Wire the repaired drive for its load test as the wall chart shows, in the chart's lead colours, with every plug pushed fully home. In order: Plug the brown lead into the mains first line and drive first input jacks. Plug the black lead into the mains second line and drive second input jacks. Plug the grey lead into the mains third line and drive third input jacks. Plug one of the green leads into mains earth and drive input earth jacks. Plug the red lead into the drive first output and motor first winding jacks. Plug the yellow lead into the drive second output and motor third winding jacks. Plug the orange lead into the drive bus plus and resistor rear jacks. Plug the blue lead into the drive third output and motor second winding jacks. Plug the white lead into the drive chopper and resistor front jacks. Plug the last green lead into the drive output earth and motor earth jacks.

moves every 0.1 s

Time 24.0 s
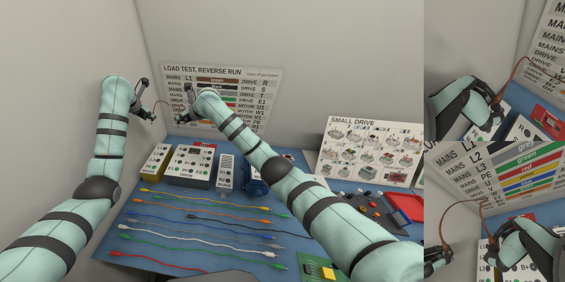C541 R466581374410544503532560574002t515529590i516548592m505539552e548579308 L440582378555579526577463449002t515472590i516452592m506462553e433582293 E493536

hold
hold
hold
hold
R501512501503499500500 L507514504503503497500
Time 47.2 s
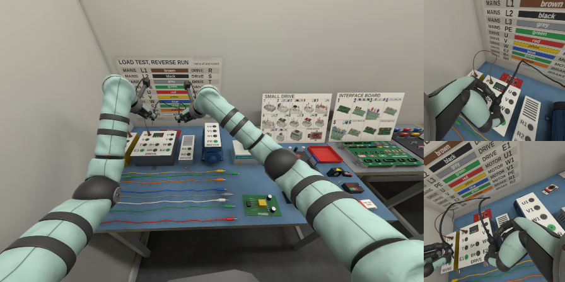C541 R466581375411546500531561573001t514529590i517548591m506538552e550574310 L441582380555579528577465446002t513473590i516454593m506462553e433582293 E493536

hold
Rt501507497
hold
R502499498
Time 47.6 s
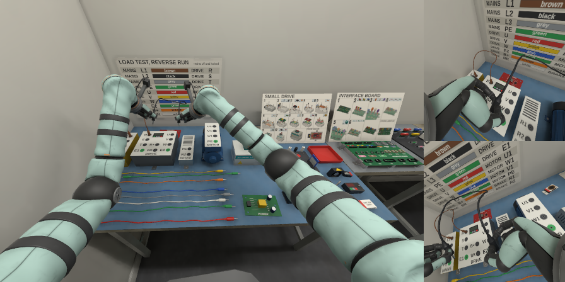C541 R467581375411546500531560573003t514528590i518548591m506539552e550574310 L441582380555579528577466446003t514474591i515454593m506462552e433582293 E493536

hold
hold
hold
hold
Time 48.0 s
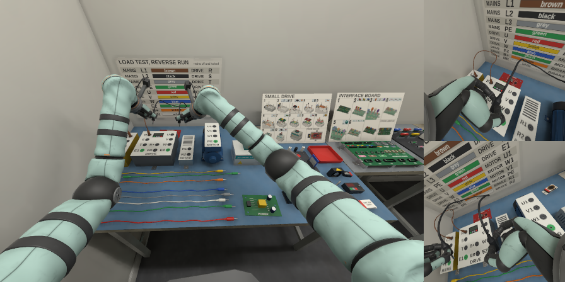C541 R467581375411546500531560573003t514528590i518548591m506539552e550574310 L441582380555579528577466446003t514474591i515454593m506462552e433582293 E493536

Rt502508497m500499501 B505504504
B515511512
B527520520
B537528527
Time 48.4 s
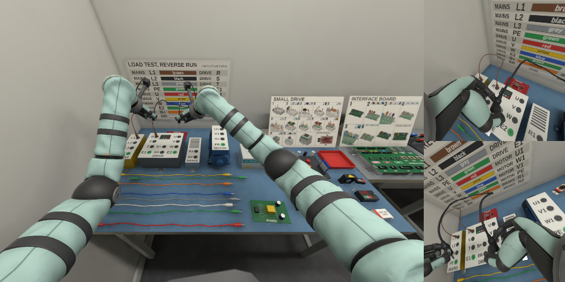C541 R466580376411545500530560574002t514528591i518548591m506538553e550574310 L440581381554579529577466446003t514474591i515454593m506462552e432582294 E493536

B542532532
B544533534
B541531532
B534527527
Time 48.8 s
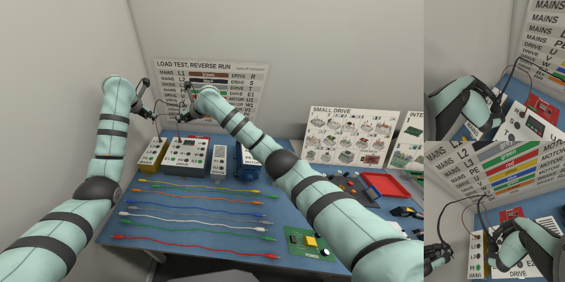C542 R467582374411546500531561573002t515528591i517548591m506538553e554574306 L441583379555579528577465447003t514474591i515454593m506462552e436582290 E493536

B525519519
B513510510
hold
hold
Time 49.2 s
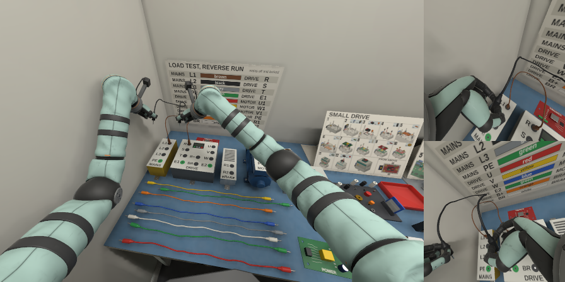C541 R468581374411546500531560573002t515528591i517548591m506538553e552574309 L442582379555579528577465446003t514474591i515454593m506462552e434582292 E493536

Rt503509496
hold
hold
hold
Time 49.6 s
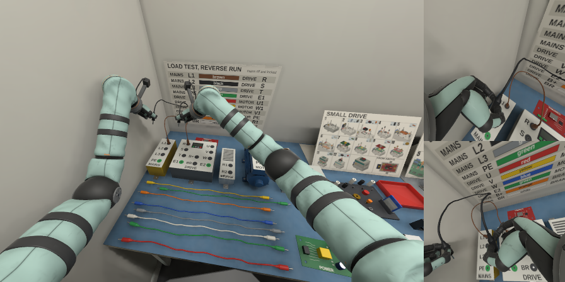C541 R467581375411546500531560573002t516528591i517548591m506538553e550574310 L441582380555579528577465446003t514474591i515454593m506462552e433582293 E493536

hold
hold
L502497497
hold
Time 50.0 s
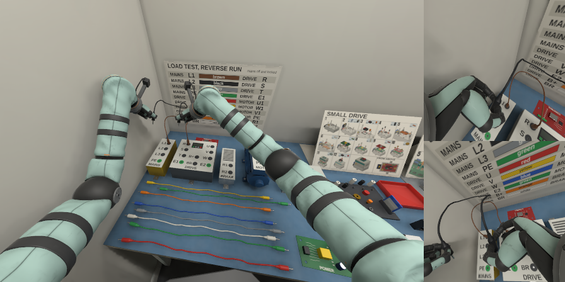C541 R467581375411546500531560574002t516528591i517548591m506538553e550574310 L441582379555579528577466446003t514474591i515454593m506462552e432582293 E493536

hold
hold
hold
hold
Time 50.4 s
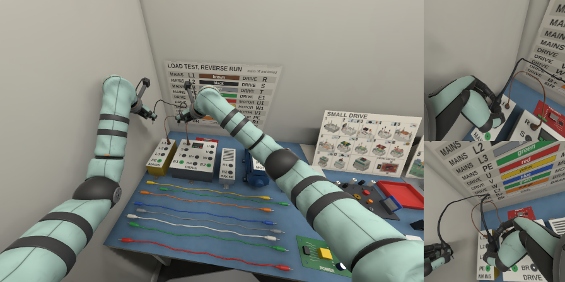C541 R467581375411546500531560573002t516528591i517548591m506538553e550574310 L441582380555579528577466446003t514474591i515454593m506462552e433582293 E493536

hold
hold
Lt501490495m500500501
R501504499502500500500 L503504500501502499500
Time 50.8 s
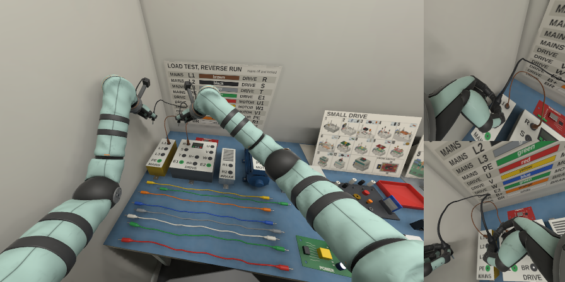C541 R467581375411546500531560574002t516528591i517548591m506538553e550574310 L441582380555579528577466446003t514474590i516454593m506462552e433582293 E493536

R503517500508500498500 L509519503503507498500
R505530502514500497500 L511534506507508497500
R506542505517501497500 L508545506514505497500t501489495i502512492
R505545506519500497500 L503549505521500497500t501487494i503514491
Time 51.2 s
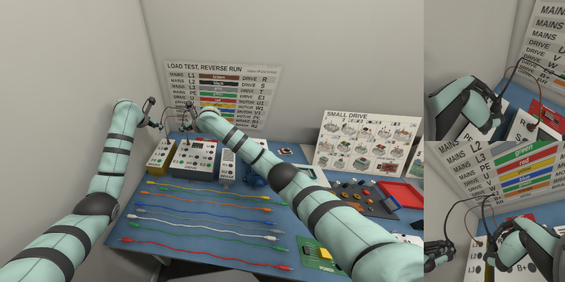C541 R469597377413549510534542584002t516528591i517548591m506538553e554584307 L445599383560572535571472435003t514474590i516455593m506462553e430592287 E493536

R502539505520500498500t501510495i500490494 L497543502525496497500t502485493i503515489
R501532503520500498500t501513494i500488493 L494535500526494497500t503483491i503517487
R501529501521500497500t502514492i501487491 L496531499527495496500t504482490i504518486
R501525501521500497500 L498527498525497496500t504481489i504519485
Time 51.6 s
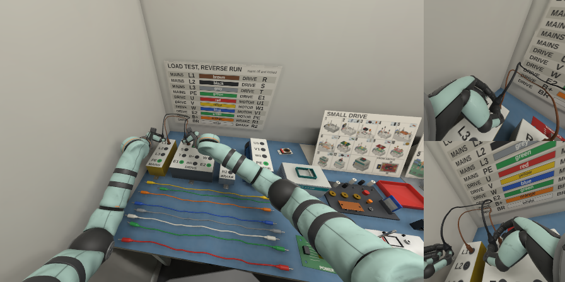C541 R469610379415547523534516593002t516528590i517548591m506538553e556595300 L443612385560553560574491433003t513473590i516455593m506462553e427609271 E493536

R501519500519500497500 L499521498520498497500
R500513499514500498500t501512494i502489493 L500514499515499498500
R501506499t500509497i502492496 L501506499t503483491i504517487
R501500499502500500500t499508497i501492496 Lt503486493i503515489
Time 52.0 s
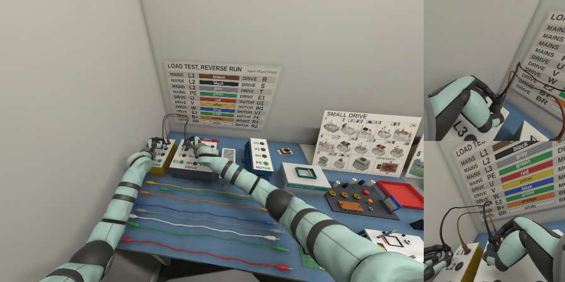C541 R469617380416544532534496594002t517528590i516548591m506538553e554601296 L443619385560537571575504434002t513473590i516455593m506462553e428614265 E493536

Lt502491496i502511493m500500499
Ri501492495 Li502510493
hold
Lt502491496
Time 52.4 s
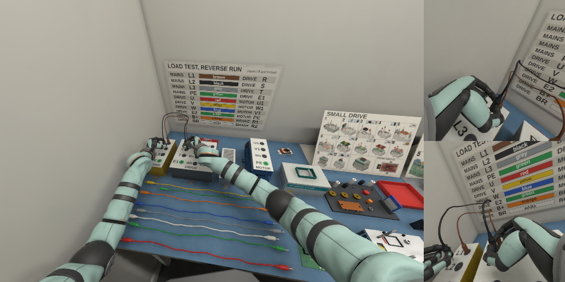C541 R469617380416544532534496594002t516528591i516548591m506538553e554601296 L443619385560537571575504434003t513473590i516454593m506462552e428614265 E493536

hold
hold
R500497499
Re500496503
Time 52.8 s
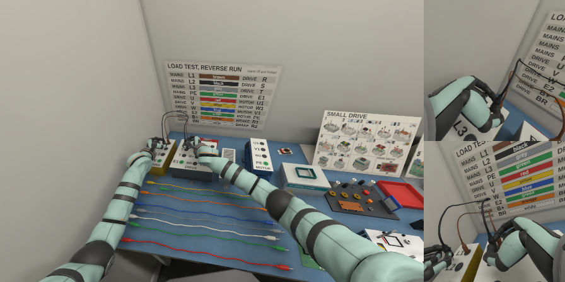C541 R469617380416544532534496594002t516528591i516548591m506538553e554601296 L443619385560537571575504434003t513473590i516454593m506462552e428614265 E493536

hold
hold
hold
hold
R500501499501500500500 L500501499499500498500
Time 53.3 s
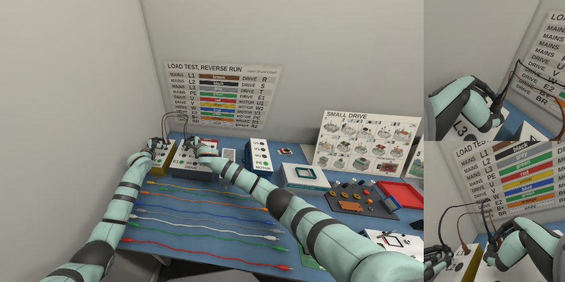C541 R469617380416544532534496594002t516528591i516548591m506538553e554601296 L443619385560537571575504434003t513473590i516454593m506462552e428614265 E493536

R500504499502500500500 L500505499497500497500
R500507500503500500500 L501508499496500496500
R500508500504500500500 L501509499496500495500
R500508499 L500508500497500496500
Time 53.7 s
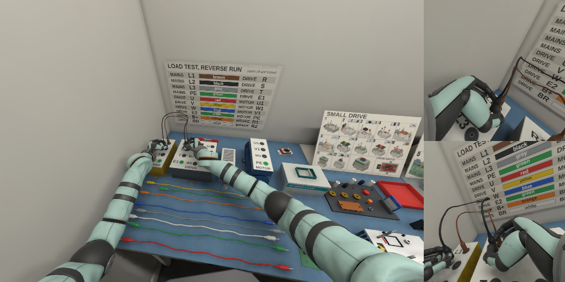C541 R469620381416543534534493594002t516528591i516548591m506538553e553603294 L443622385562537569575496434003t513473590i516454593m506462552e428614266 E493536

R500505498 L500506500498500498500
R501504499501501500500 L501505499
R501503499 L501503498
R501502498 L501501498
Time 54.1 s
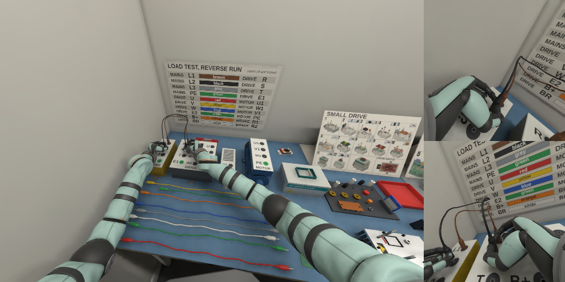C541 R469623381416542535534491593002t516528591i516548591m506538553e551604293 L443625385563537568575493434003t513474590i516454592m506462552e428614266 E493536

L500500499
Rt500510496i501491495 Lt503489495i502512492m500500501
Rt500511494i502489493 Lt503487494i502514491
Rt500513493i502487492 L501500499t503485493i503515489
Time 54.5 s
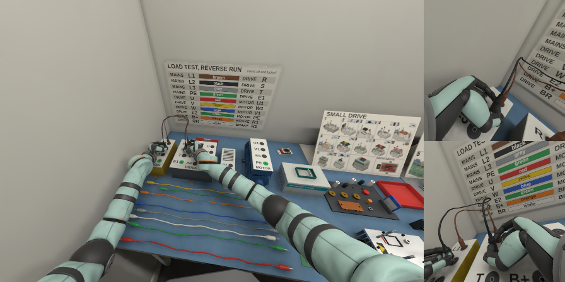C541 R469623381416542535534491593002t516528591i515548591m506538553e551604293 L443626385563537568575493434003t514473590i516454592m506462552e428614266 E493536

Rt500515492i503486491 L501500499t503484492i503517488
R500499499t501516491i504484489 Lt503482490i504518486
Rt501518490i504483488 Lt503481490i504519486
hold
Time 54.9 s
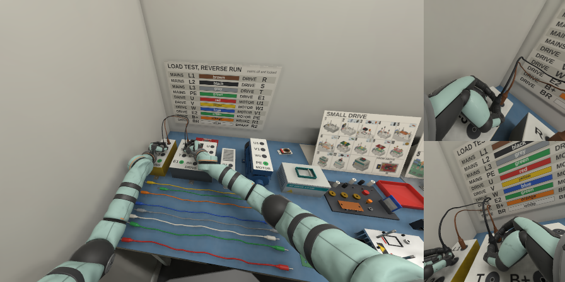C541 R469623381416542535535491593002t516528590i515548591m506538553e551604293 L443626385563537568575493434003t514473590i516454592m506462553e428614266 E493536

hold
hold
hold
hold
R500500499499500499500t502521487i505480485 L500500499500500501500t504478487i505521482
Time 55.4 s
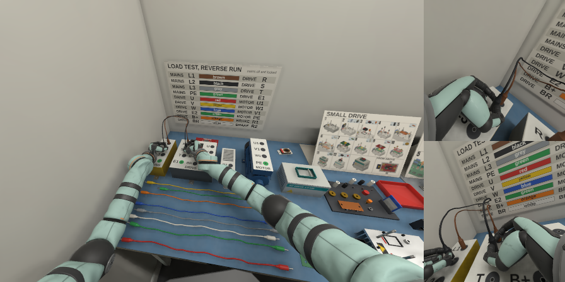C541 R469623381416542535535491593002t516529590i515548591m506538553e551604293 L443626385563537568575493434003t514473590i516455593m506462553e428614266 E493536

R500501499499500498500t502522486i505479484 L501501499500500503500t504477486i505522481
R500503499499500497500 L501504499499500504500
R500505499499500497500i505479483 L500506499499500504500
R500508499499500498500 L499507499i505522480
